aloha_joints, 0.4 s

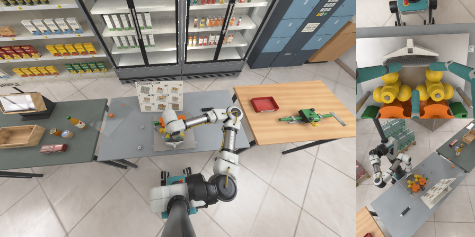R joints 92 31 -82 134 96 -96 48, 393 -13 152, 0 1 -100, 57 82 1, 57, tips 0 -35 199, 30 17 199, -30 17 199. Torso joints 371. Base. Camera 65 -25 1018, 48 -5 -87, -12 -99 -1
[1.602, 0.534, -1.432, 2.336, 1.667, -1.673, 0.840, 0.32, 0.000, -0.035, 0.199, 0.030, 0.017, 0.199, -0.030, 0.017, 0.199, 0.371, 0.000, 0.000, 0.000]

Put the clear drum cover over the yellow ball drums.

[1.604, 0.521, -1.435, 2.329, 1.668, -1.676, 0.845, 0.32, 0.000, -0.034, 0.200, 0.030, 0.017, 0.200, -0.031, 0.018, 0.200, 0.371, 0.003, 0.069, -0.003]
